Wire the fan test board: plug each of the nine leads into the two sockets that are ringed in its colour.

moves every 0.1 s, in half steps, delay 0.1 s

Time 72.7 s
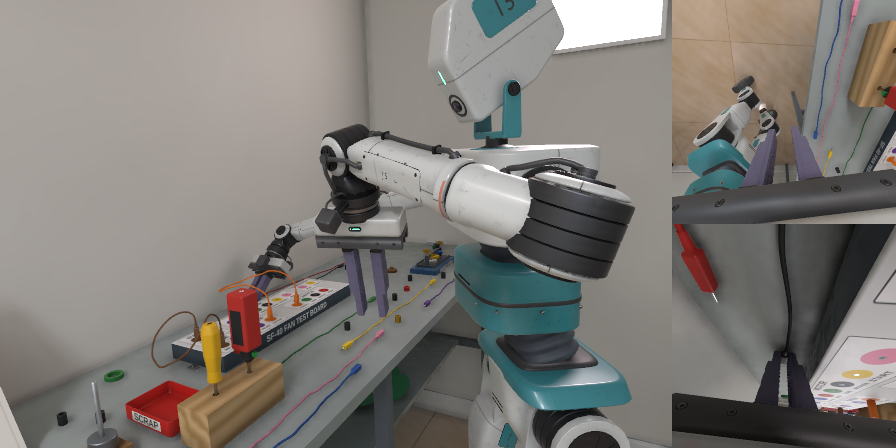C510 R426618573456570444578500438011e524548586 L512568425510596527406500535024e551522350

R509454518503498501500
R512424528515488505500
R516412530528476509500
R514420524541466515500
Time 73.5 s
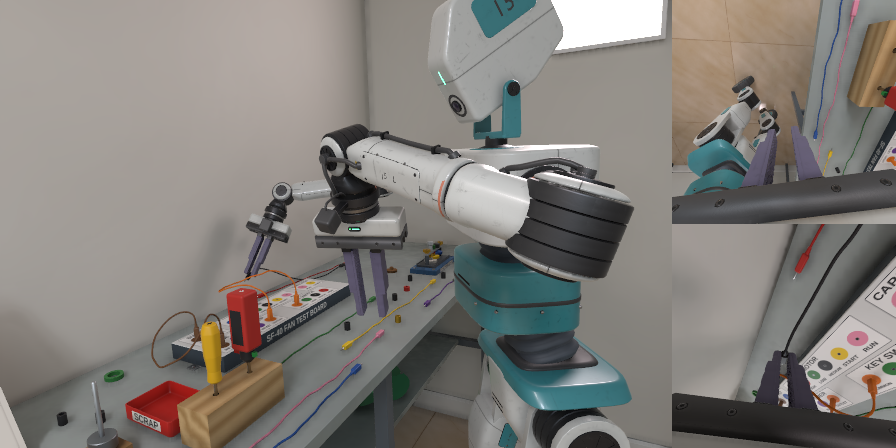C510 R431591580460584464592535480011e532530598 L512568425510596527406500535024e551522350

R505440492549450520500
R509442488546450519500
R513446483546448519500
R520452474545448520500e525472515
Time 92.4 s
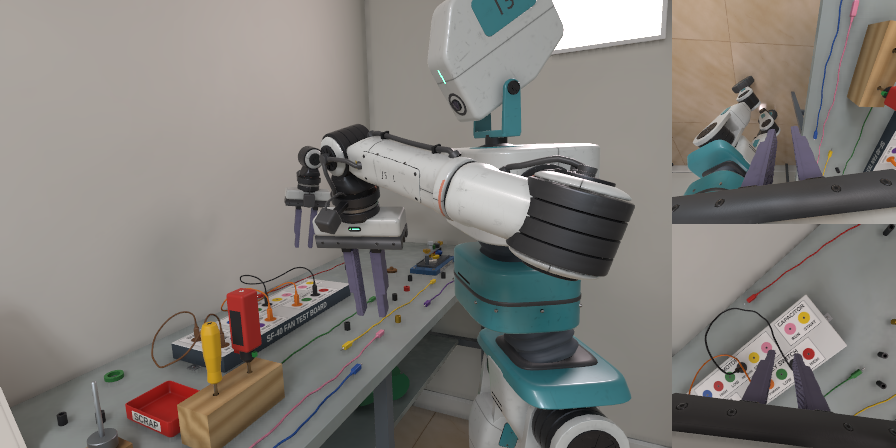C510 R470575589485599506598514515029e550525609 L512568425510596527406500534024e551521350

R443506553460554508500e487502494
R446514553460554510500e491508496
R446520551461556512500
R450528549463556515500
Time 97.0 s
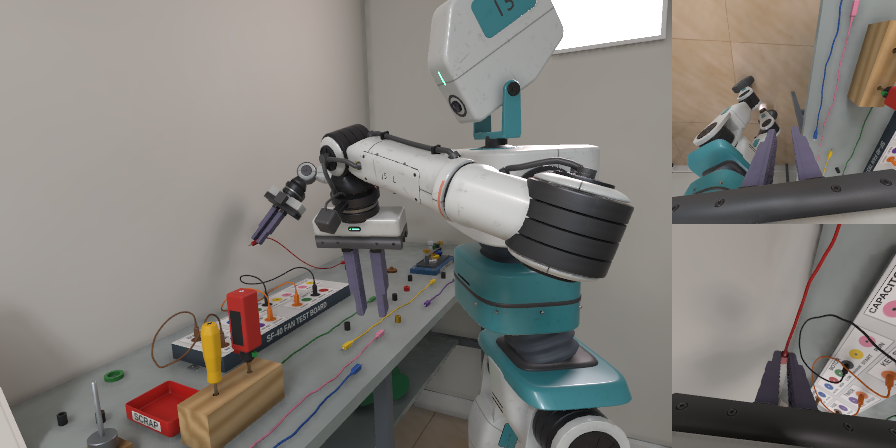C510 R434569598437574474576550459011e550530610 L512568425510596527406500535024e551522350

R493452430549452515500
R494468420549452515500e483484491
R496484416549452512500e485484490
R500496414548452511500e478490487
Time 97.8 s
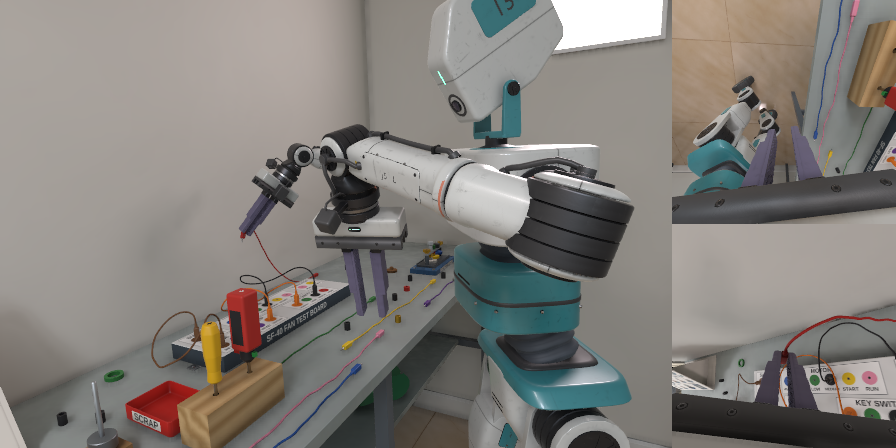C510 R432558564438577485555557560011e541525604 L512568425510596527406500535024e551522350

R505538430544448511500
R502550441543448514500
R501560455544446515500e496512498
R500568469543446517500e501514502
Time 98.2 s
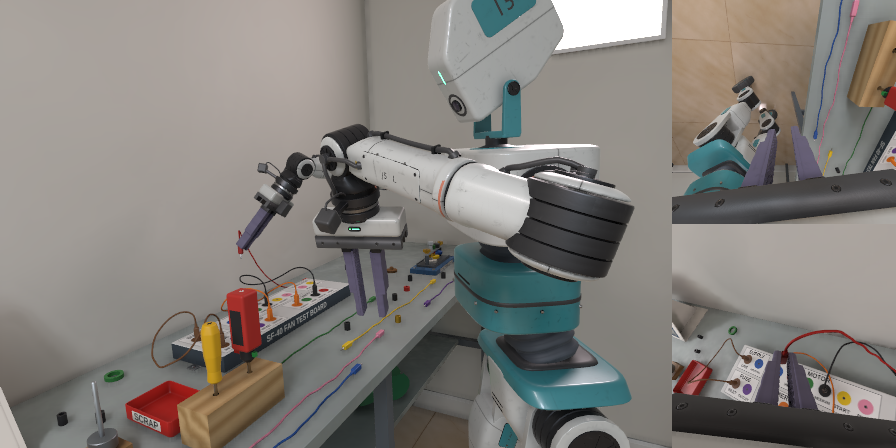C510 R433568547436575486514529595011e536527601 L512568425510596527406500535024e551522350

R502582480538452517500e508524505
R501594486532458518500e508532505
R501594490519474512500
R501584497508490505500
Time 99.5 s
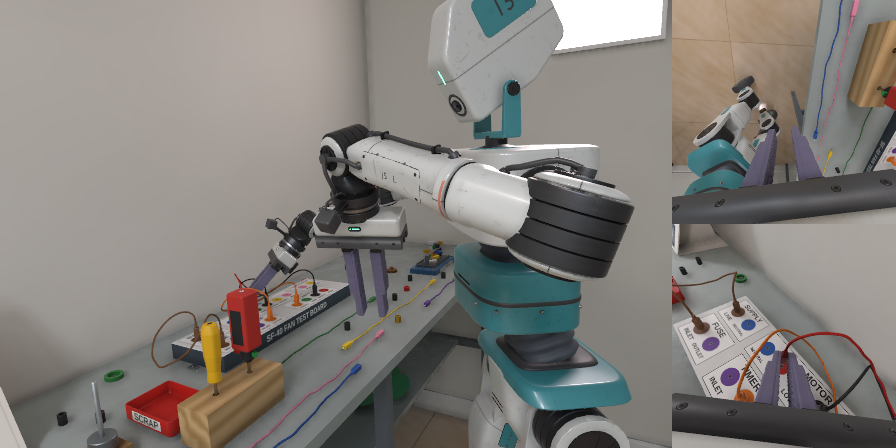C510 R433600542431570483476500597011e536538601 L512568425510596527406500535024e551522350

R501514502
R500512500
R500512500
R501514502
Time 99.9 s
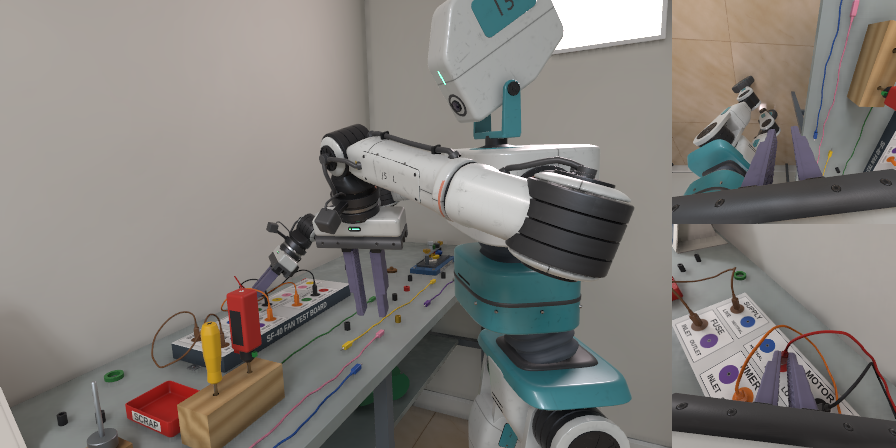C510 R434602542431570483476500597011e536539601 L512568425510596527406500535024e551522350

R503514501
hold
hold
hold
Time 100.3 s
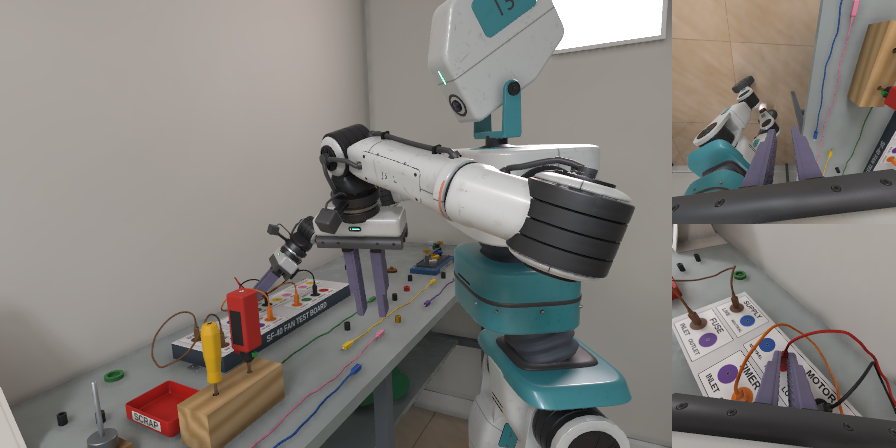C510 R433604542430570483476500597011e537539601 L512568425510596527406500535024e551522350

R503516501501500495500
R504528502
R504532502500500493500
R504536502502500492500
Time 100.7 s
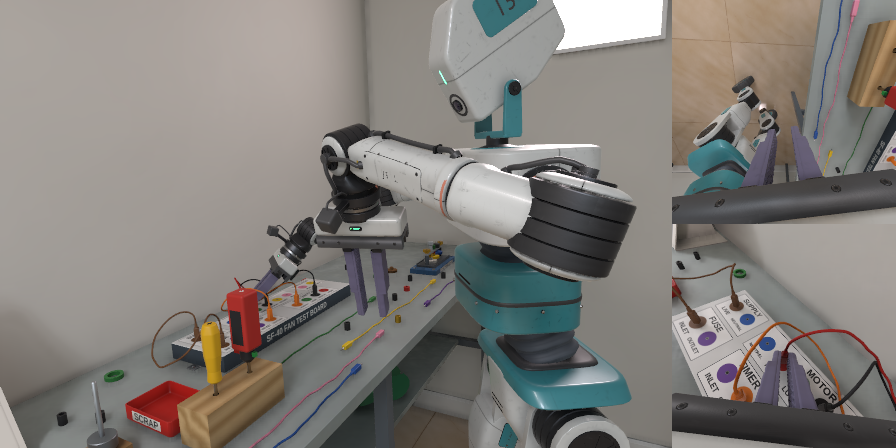C510 R433605542431570483476500597011e536540600 L512568425510596528406500535024e551522350

R504530502
R504528502
R504514502500502496500
R504498502499502498500
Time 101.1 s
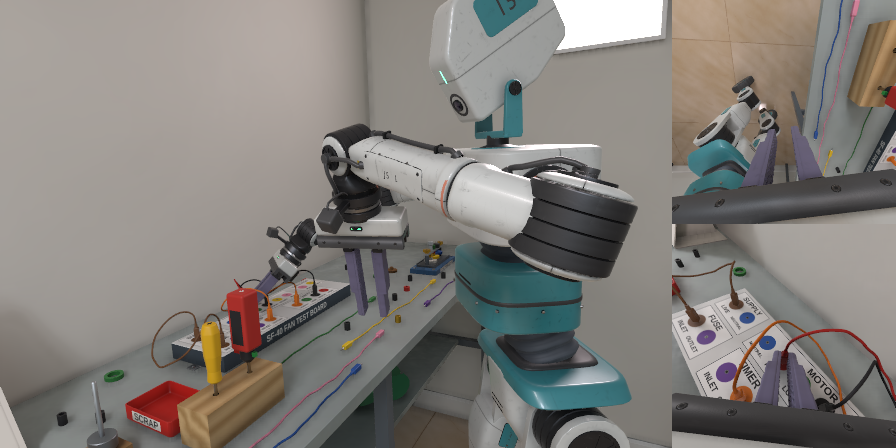C510 R433606542431570483476500597011e536540600 L512568425510596528406500535024e551522350

R504496502e502488503
hold
hold
hold
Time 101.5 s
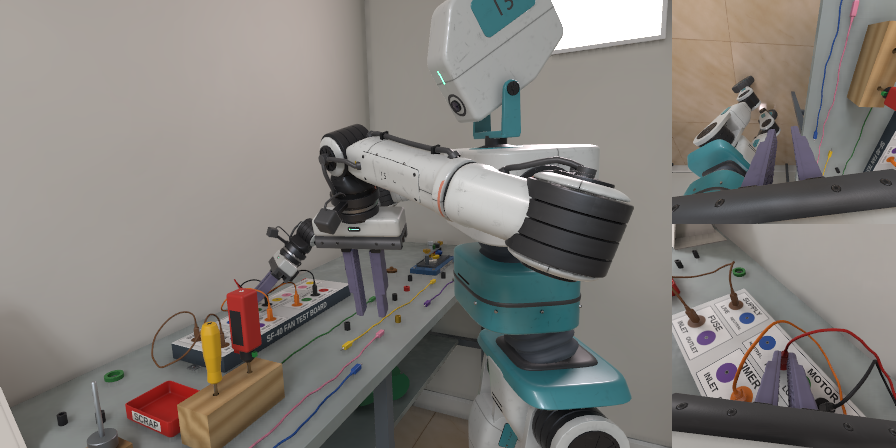C510 R433606542431570483476500597011e536539600 L511568425510596527406500534024e551522350

R503496501502500499513
hold
hold
R504496502500500500500
hold
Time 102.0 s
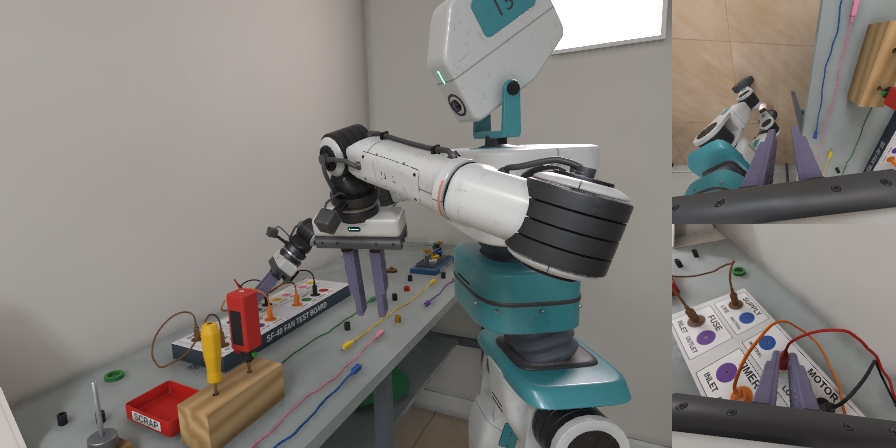C510 R434605542431570483476500597024e536539600 L512568425510596527406500535024e551522350

hold
hold
hold
hold
R516482504
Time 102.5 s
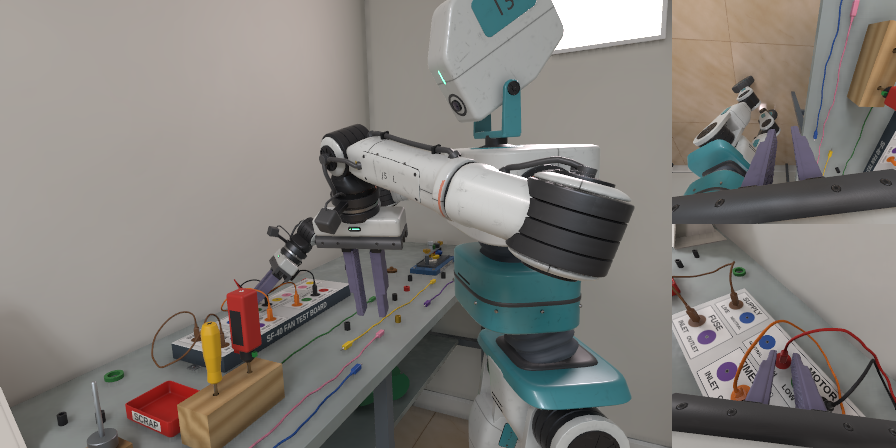C510 R434605542431571483476500597024e536539601 L512568425510596527406500535024e551522350

R536460509
R555438518504500500500
R571422525511498498500
R576412534528494497500
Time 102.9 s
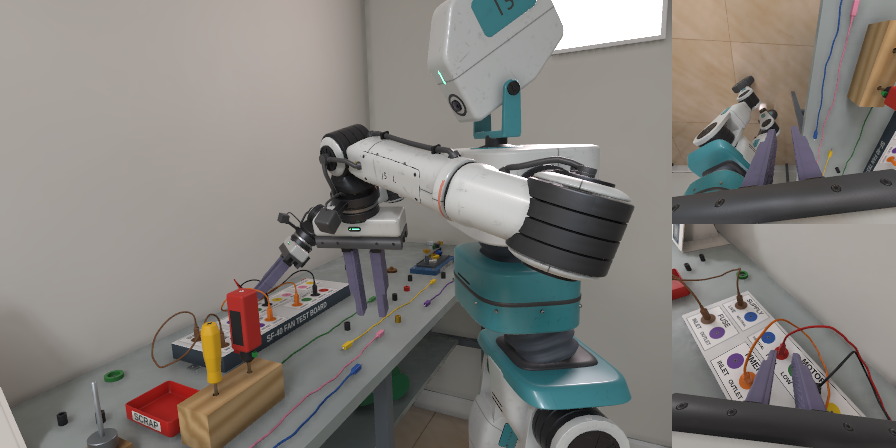C510 R445592546431571486476496597024e546534607 L512568425510596528406500535024e551522350

R573408545545492494505
R562410561558490488500
R547412579564488483500
R528426602565486475500e490460492
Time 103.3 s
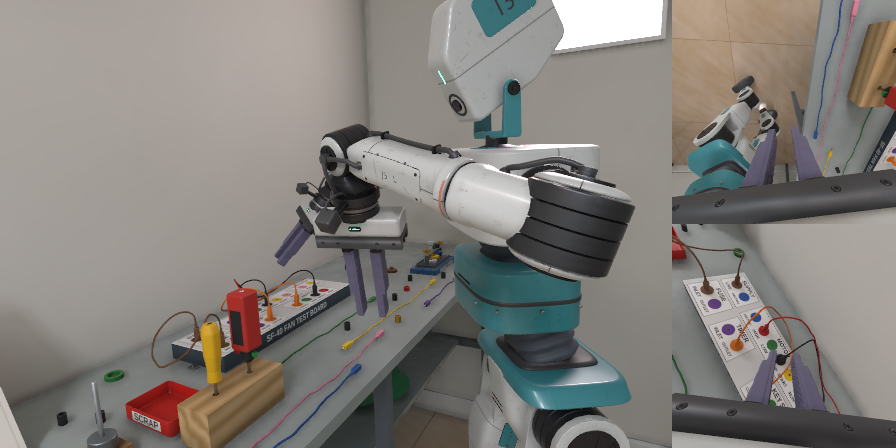C510 R458574557435576507469465588029e550528610 L512568425510596528406500534024e551522350

R514442620565486468500e488464491
R506460631562486463500e488474491
R506476634556486457500e484478489
R505492637552486450500
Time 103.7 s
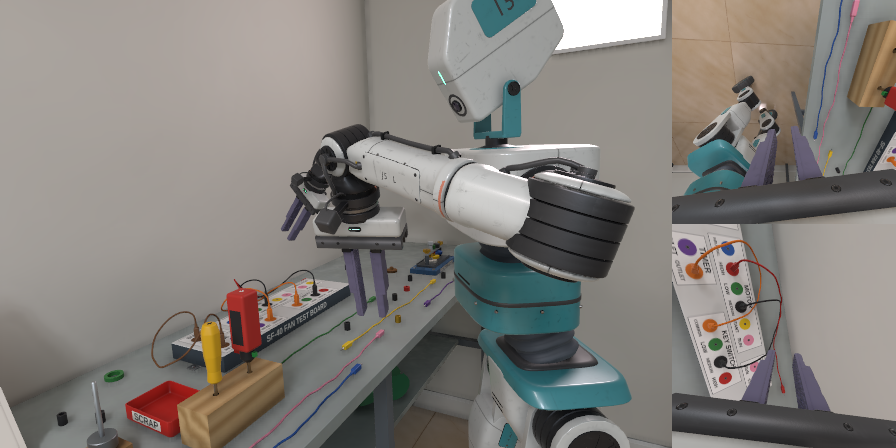C510 R461563587455580540444439557029e548520608 L512568425510596527406500535024e551522350

R504508635547488446500
R503534626541488443500
R502558616534488440500
R501580599525488436500
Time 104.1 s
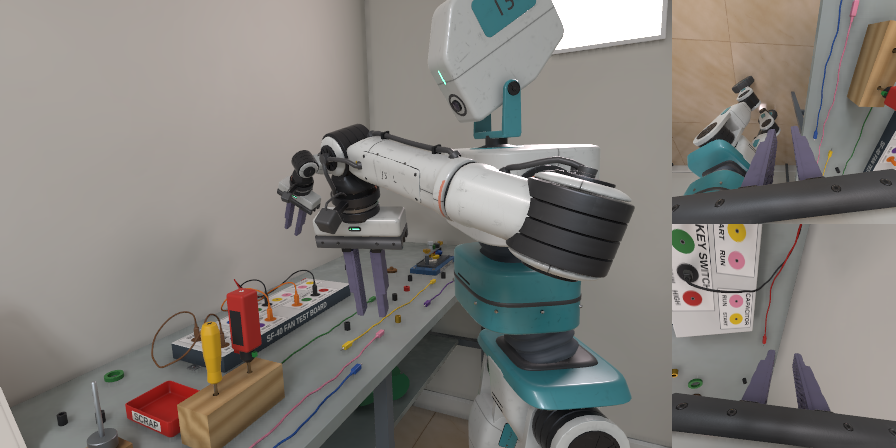C510 R462567612480578559420452536029e544519606 L512568425510596527406500535024e551522350

R499596584519490438500
R498604571513490443500e430532446
R500604563506492452500e436542443
R504596554503496470500e454546455
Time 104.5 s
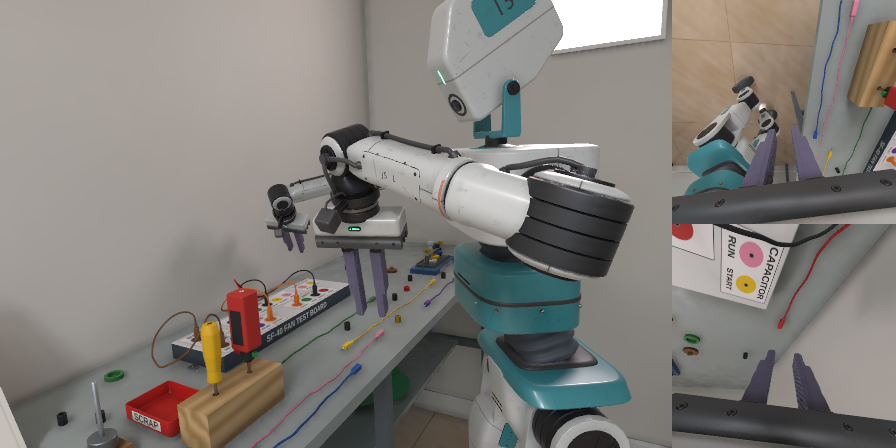C510 R462591631513572568403494525029e527527593 L512568425510596527406500534024e551522350

R505584544501498486500e479548473
R502562531e489536486
R502542520
R502522511501498502500
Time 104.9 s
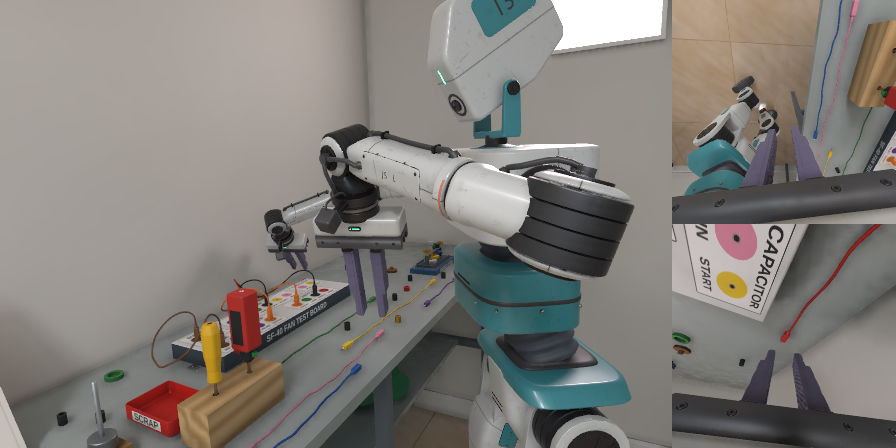C510 R463605639518571568403501524029e523535588 L512568425510596527406500535024e551522350

hold
hold
hold
R504512519
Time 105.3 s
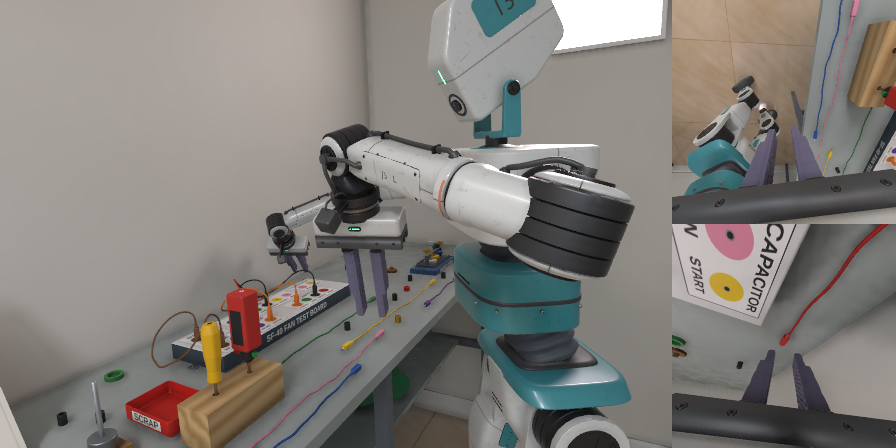C510 R463606639517571569403500524029e523535589 L512568425510596527406500534024e551522350

R509526534
R509540530
R504546514
R500540504
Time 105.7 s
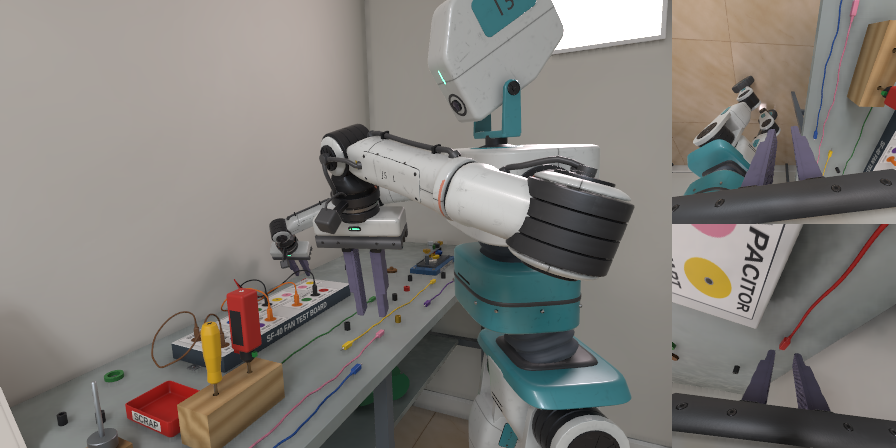C510 R465614645517571568403500524029e523540587 L512568425510596527406500535024e551522350

R500528500
R501514502
hold
hold
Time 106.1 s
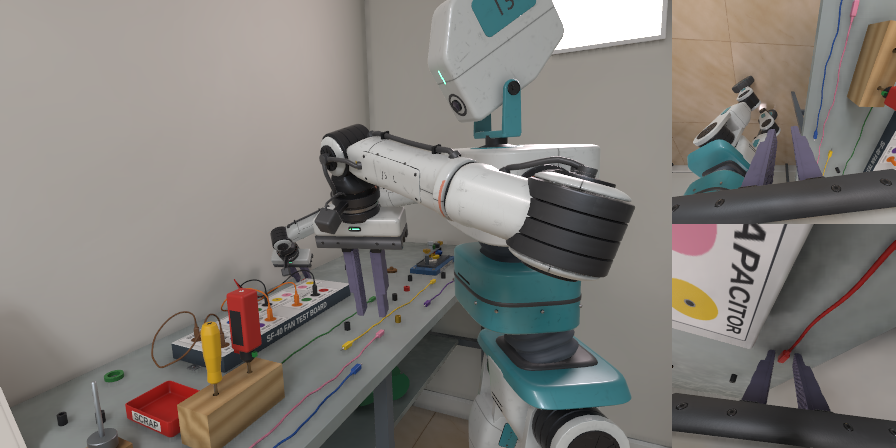C510 R465618645517571569403500524029e522543586 L512568425510596527406500535024e551522350

R500502500500500500471
hold
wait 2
R498502501
hold
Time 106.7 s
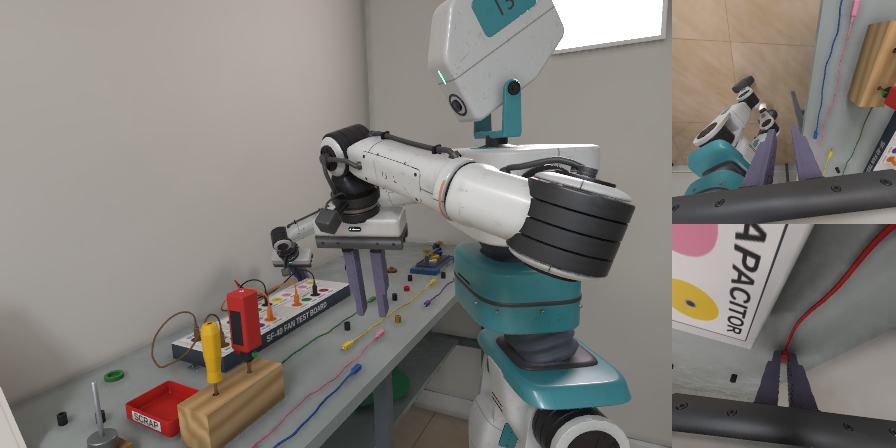C510 R465618645517571569403500524011e522543586 L512568425510596527406500535024e551522350

hold
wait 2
R496480489
R492458475501500502500
R490430460502508508500
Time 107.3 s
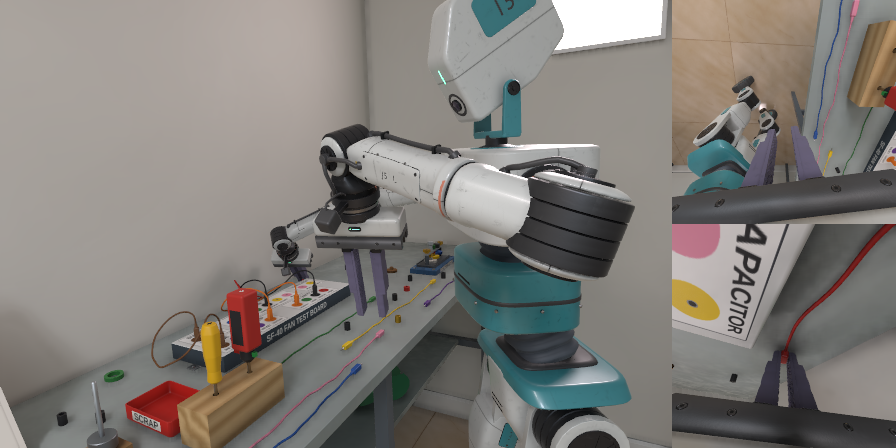C510 R464615643516571569403500523011e523539588 L511568425510596527406500535024e551522350

R487414447503516517500
R484414442503528533500e505448513
R487422443504538546500
R489430443504542554500
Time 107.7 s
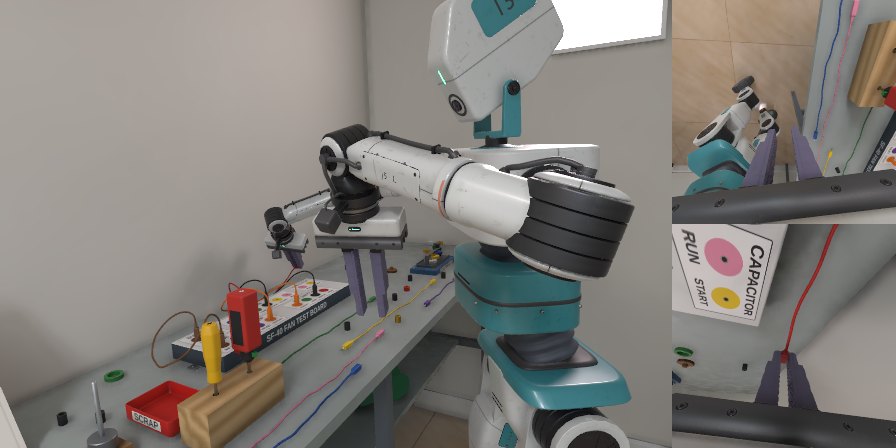C510 R461599633514572568407485535011e525531590 L512568425510596527406500535024e551522350

R491436442503542556500
R497442444502542557500
R503446442499542557500
R511454440494540557500
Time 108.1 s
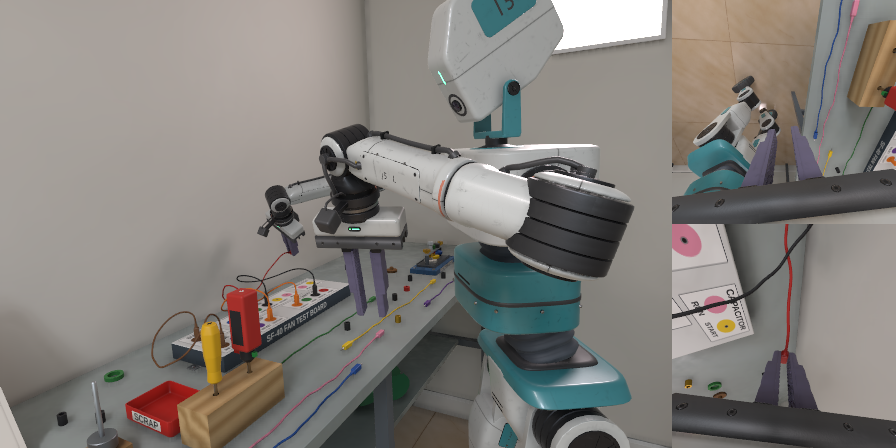C510 R460583618502574567442446561011e530524596 L512568425510596527406500535024e551522350

R517462439493540558500
R522470440491540559500e531492524
R531478442490538557500
R539484444485538556500
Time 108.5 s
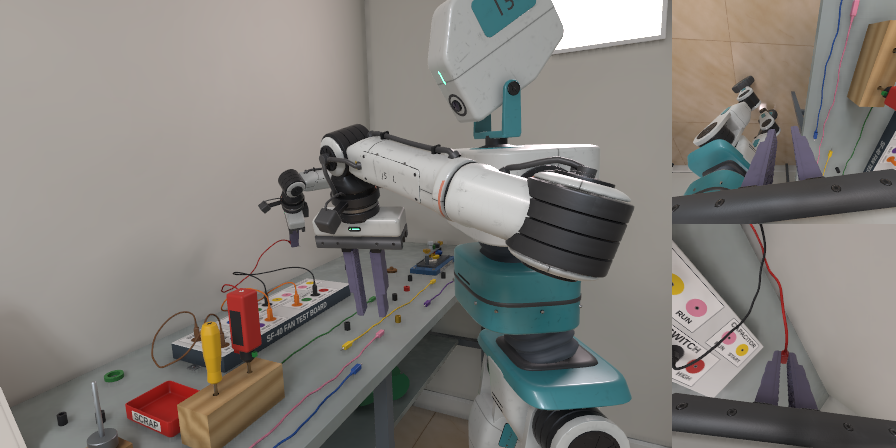C510 R464575605487575564491434575011e538523602 L512568425510596527406500535024e551522350

R544488448482538555500
R549496454480536556500
R551504458477536556500
R550518463473536556500
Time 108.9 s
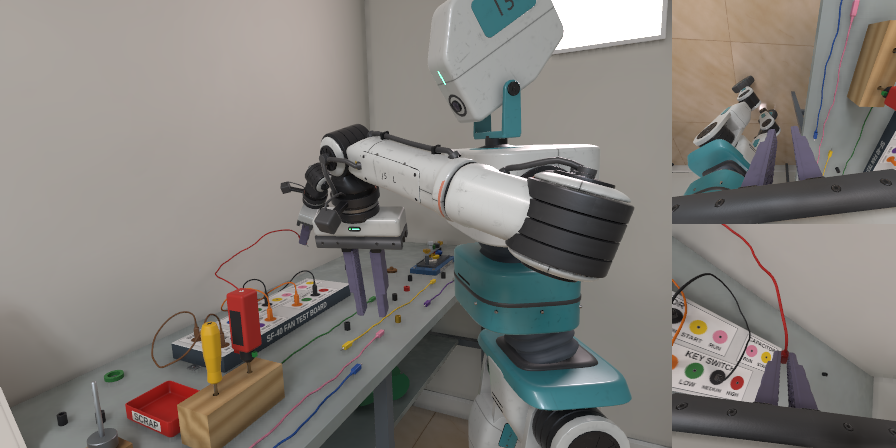C510 R474572594470574560539452579011e547526608 L512568425510596528406500535024e551522350

R545536471472534554500
R536564478471530550500
R527584486474526541500
R515590493482516525500
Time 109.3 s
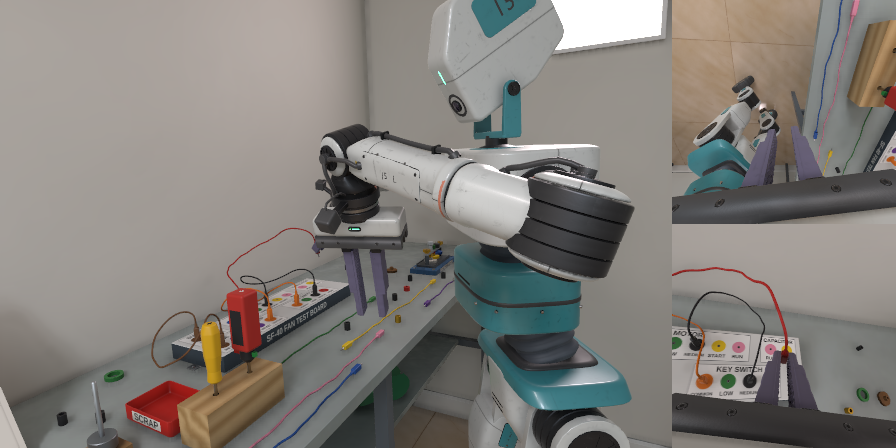C510 R483582588455571554569490571011e558531613 L512568425510596528406500535024e551522350

R507584496492506510500e503512501
R503564498
R500542500
R500522500
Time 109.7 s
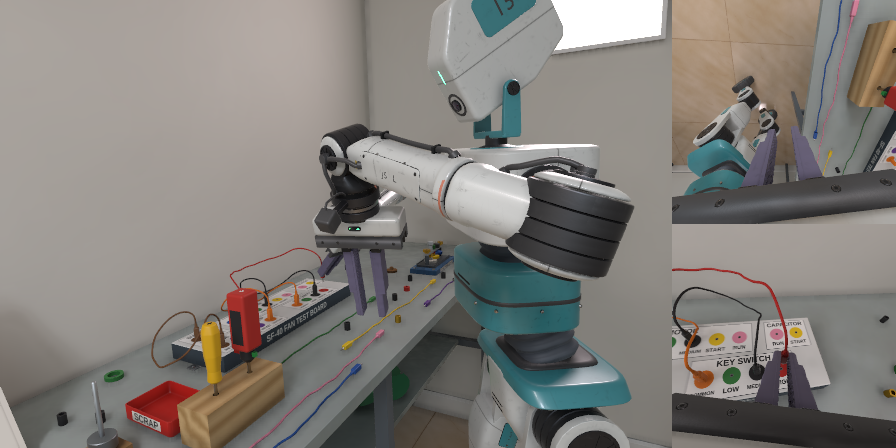C510 R485598587452571552573500568011e558534613 L512568425510596527406500535024e551522350

hold
R500500500
R500500500
hold
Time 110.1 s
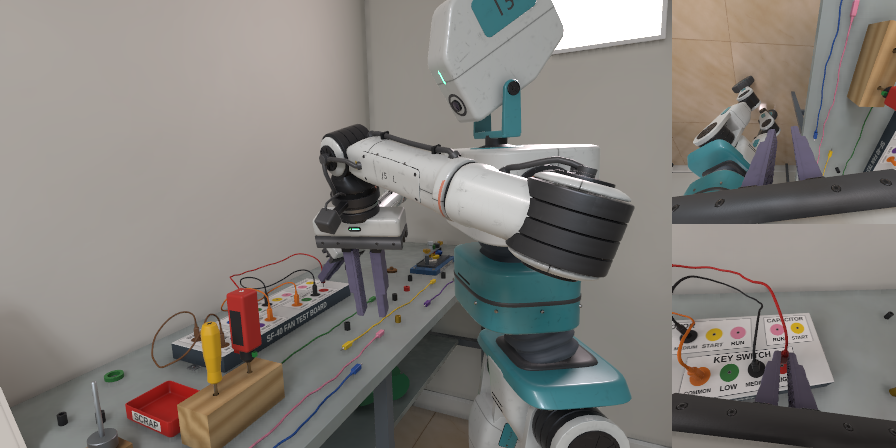C510 R485600587452571552573500568011e558534613 L512568425510596527406500535024e551522350

hold
hold
R499506498
R499512498
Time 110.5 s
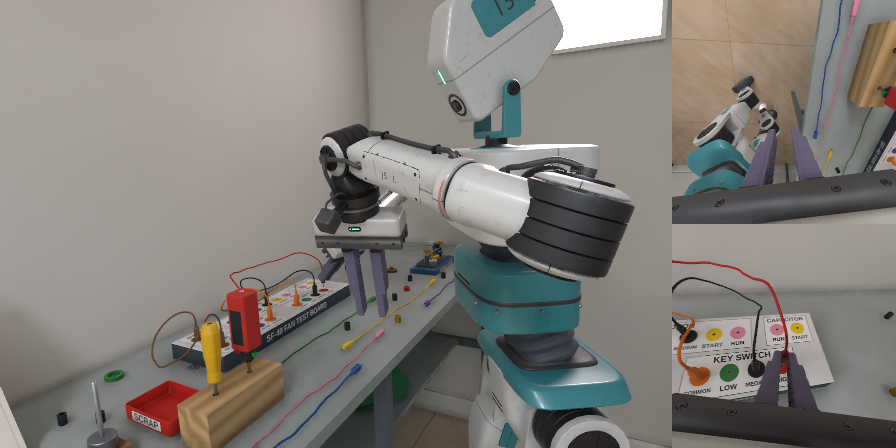C510 R485600587452571552573500568011e558534613 L512568425510596527406500535024e551522350

R500514500
R502512499
R502514499
R500514500
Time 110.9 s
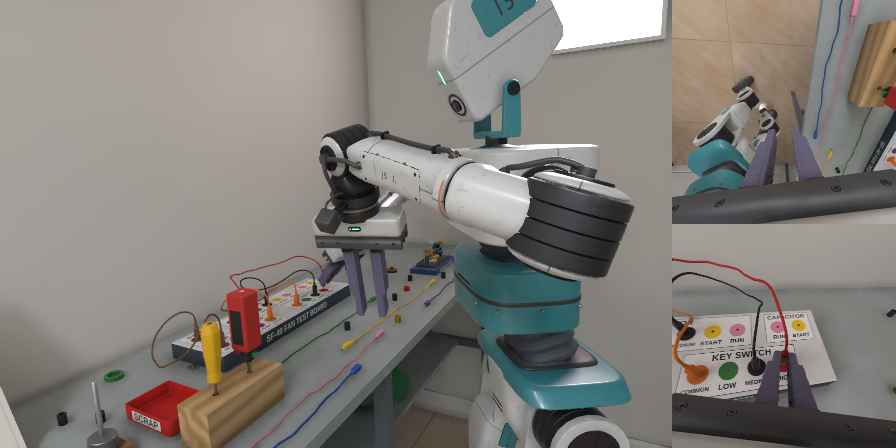C510 R485603587452571552573500568011e557535612 L512568425510596527406500535024e551522350

R500512500
hold
hold
hold
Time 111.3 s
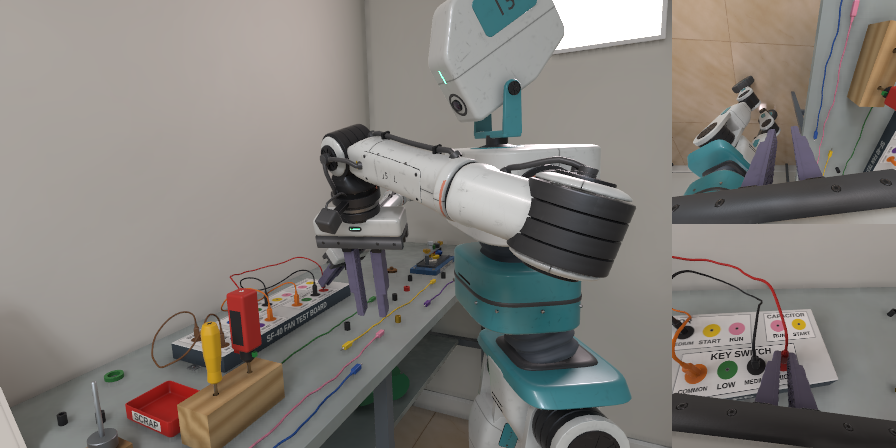C510 R485604587452570552573500568011e557536612 L512568425510596527406500535024e551522350

R502516499496500498500
R502528499
R502534499495500496500
R501538497493498492500
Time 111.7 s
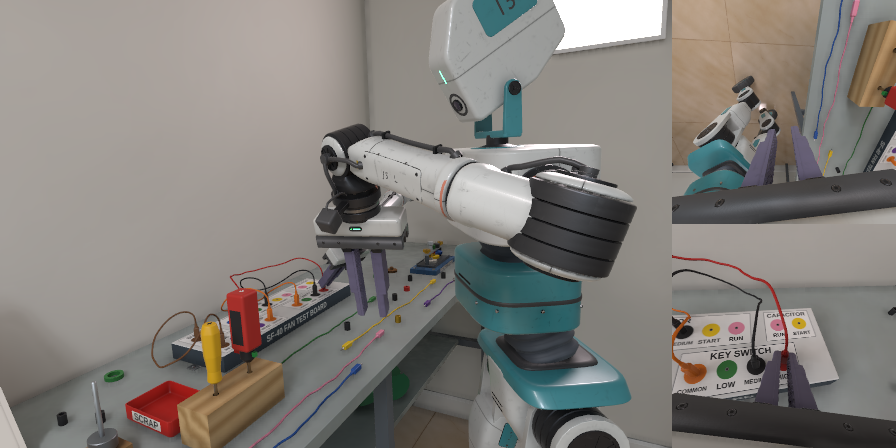C510 R485605587451570553574500568011e556536612 L512568425510596528406500535024e551522350

R501534497
R501528497
R501514497495498496500
R502500499498498497500
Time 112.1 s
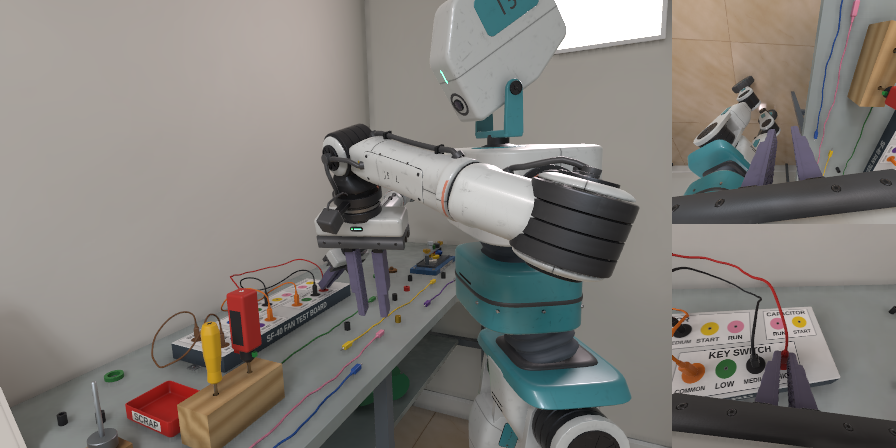C510 R485606587452570553574500568011e556537612 L512568425510596528406500535024e551522350

R499496498
R499496498499500498500
hold
hold
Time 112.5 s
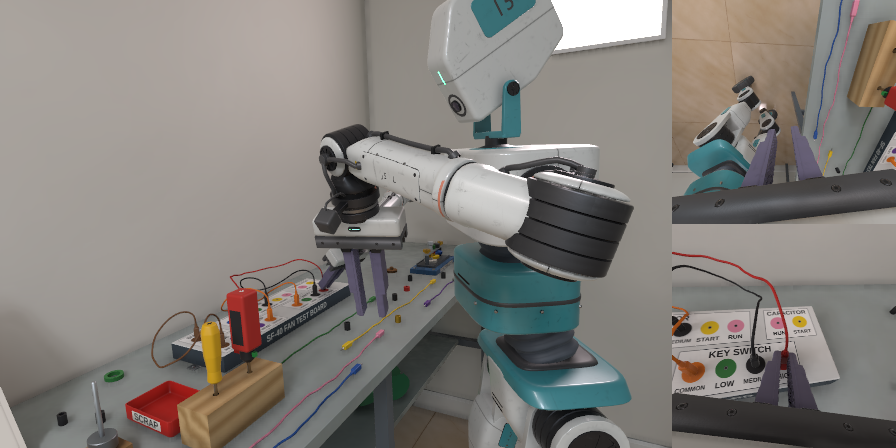C510 R485606587452571552573499568011e557536612 L511568425510596527406500534024e551522350

hold
R501496497499500503513
hold
hold
hold
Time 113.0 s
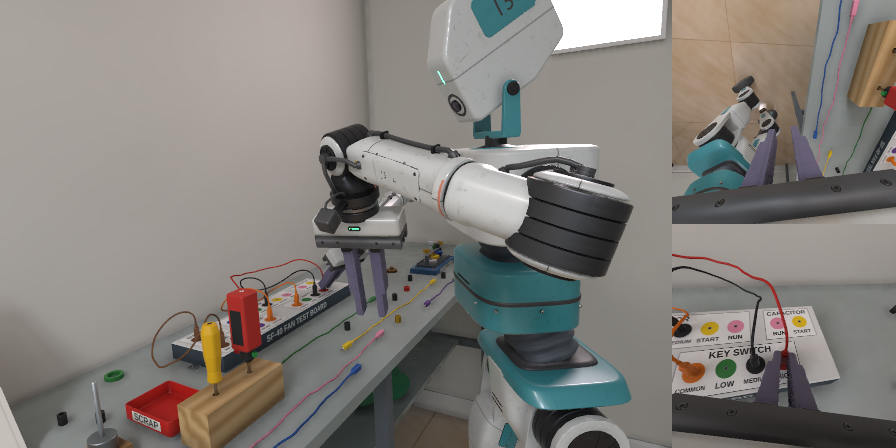C510 R485606587452571552573500568011e557536612 L511568425510596527406500535024e551522350

hold
hold
hold
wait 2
R510486489
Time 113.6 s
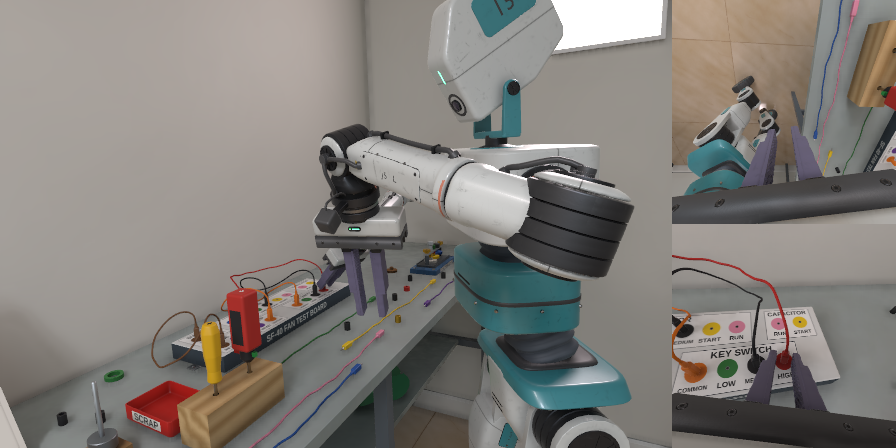C510 R485605587451571552573500568024e557536612 L512568425510596527406500535024e551522350

R522468478501498497500
R532452467505490490500
R537446464512482481500
R529454471519470470500
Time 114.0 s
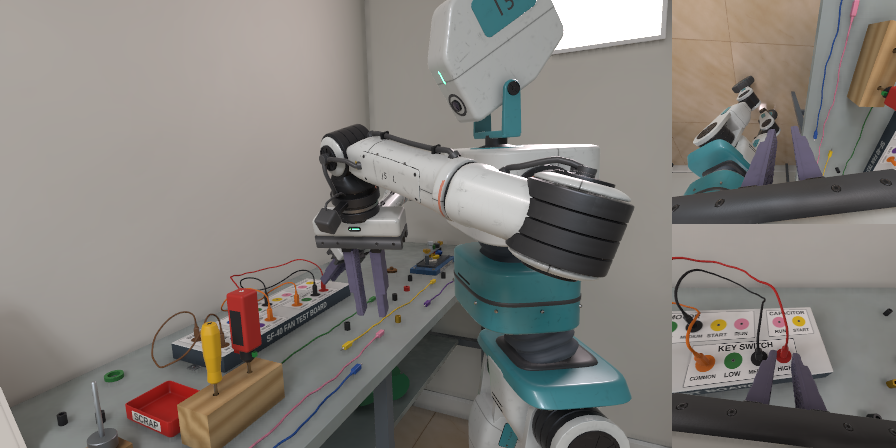C510 R490597581452572551569495572024e556534612 L512568425510596527406500535024e551522350

R520468483523460461500
R515476491523454456500e493480497
R514478492523452456500e492476498
R514478492523452456500
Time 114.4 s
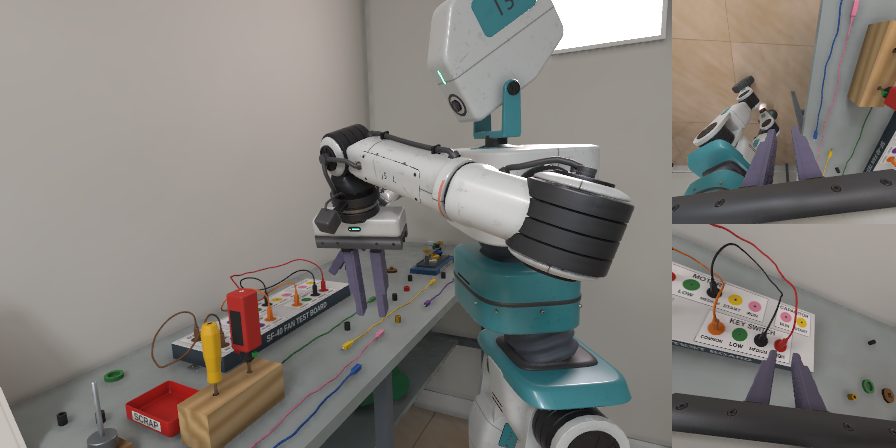C510 R494591578458576550543469585024e555532612 L512568425510596527406500535024e551522350

R512476493521452457500
R508474493518450459500
R508474493515448459500
R506474494515446459500
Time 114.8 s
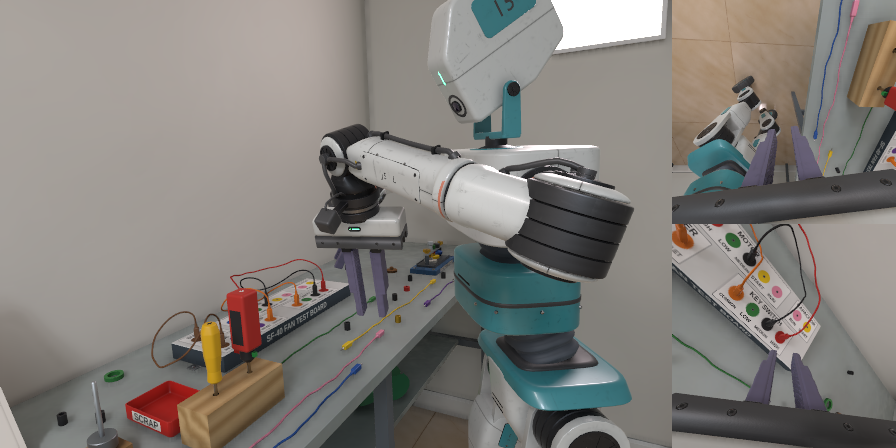C510 R497585576465581547496448585024e554528611 L512568425510596527406500535024e551522350

R501474495516446460500
R496474493513444464500
R491474493511444463500
R487474494511444463500
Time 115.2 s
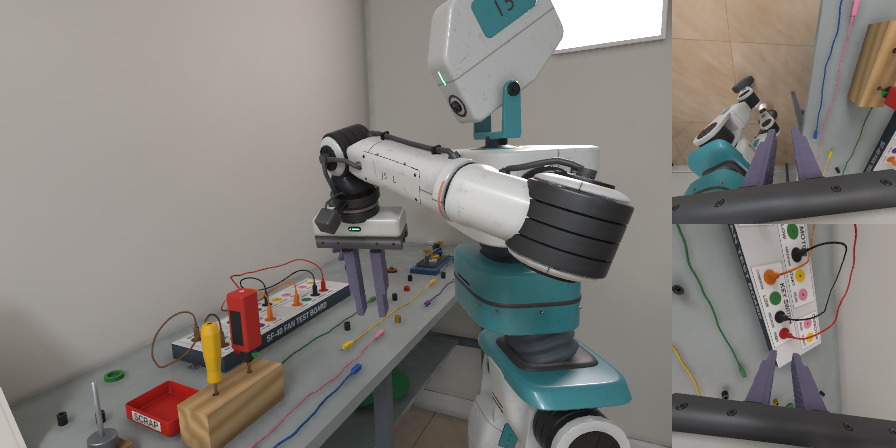C510 R497579574471586542442450564024e553524611 L512568425510596527406500535024e551522350

R483478491510442466500
R479480489508440467500e487482494
R478484487507440468500
R479488485508438470500
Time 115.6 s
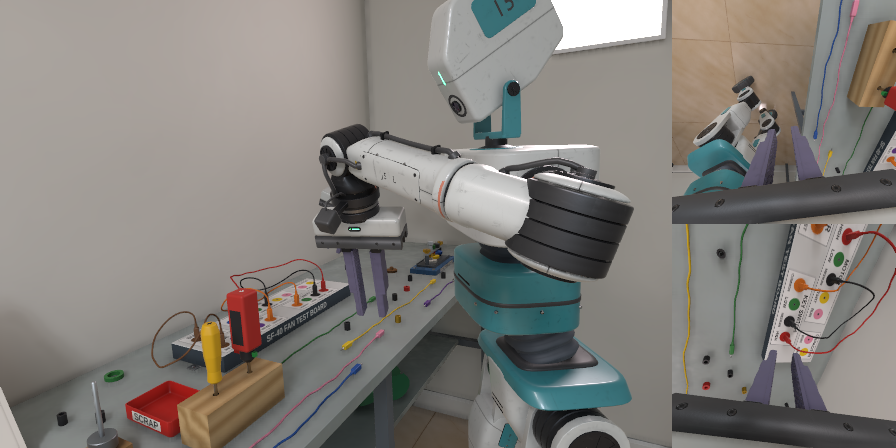C510 R494574573477590537412464532024e551522610 L512568425510596527406500535024e551522350

R478492483506438471500
R476490484504438472500
R476490484502440476500
R481488484501448478500
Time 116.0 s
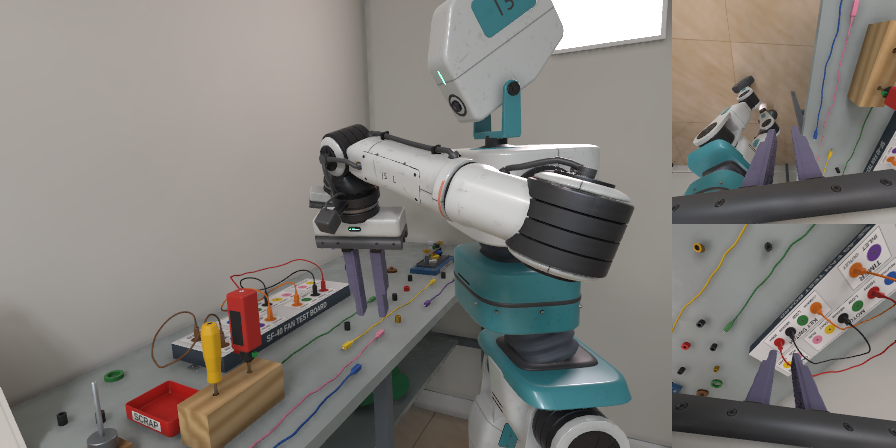C510 R489572569482593531402486486024e546520607 L512568425510596527406500535024e551522350

R484486484501456483500
R484486484500466488500
R484488484500476493500
R490492492501488497500
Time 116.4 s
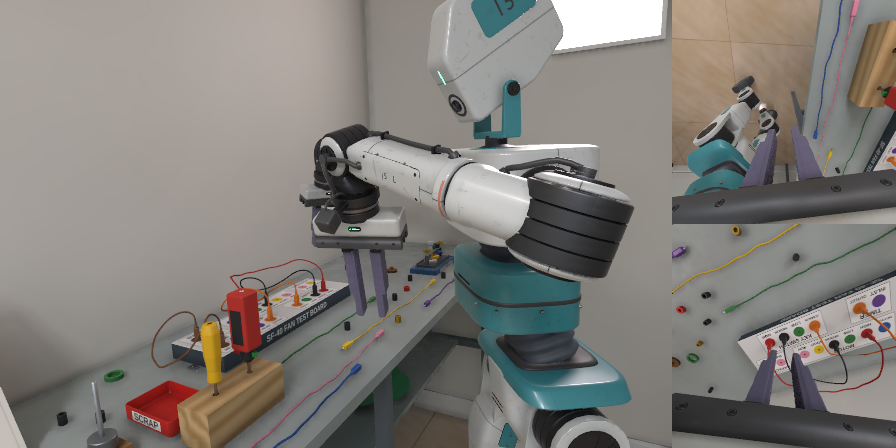C510 R485569565485595526411499454024e542518605 L512568425510596527406500535024e551522350

hold
R500500500
hold
hold
R500500500 B500500494
